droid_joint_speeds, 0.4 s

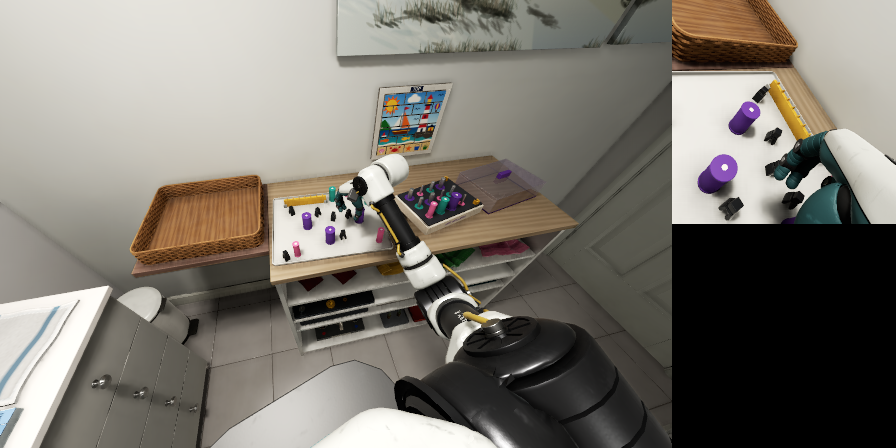R joints 22 29 106 37 -88 -5, 520 -340 126, 0 0 -100, 97 25 0, 43, tips 15 18 124, 24 76 125, 7 76 125, -10 40 66, -22 39 60. Torso joints 398. Base. Head -29 46. Camera 68 -44 640, 60 -33 -73, -48 -88 0

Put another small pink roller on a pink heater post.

[0.13, -0.78, 0.03, -0.52, -0.31, -0.43, 0.55, 0.000, 0.000, 0.000, 0.000, 0.000, 0.000, 0.000, 0.000, 0.000, 0.000, 0.000, 0.000, 0.000, 0.000, 0.000, 0.000, 0.000, 0.000, 0.000, 0.00, 0.00]
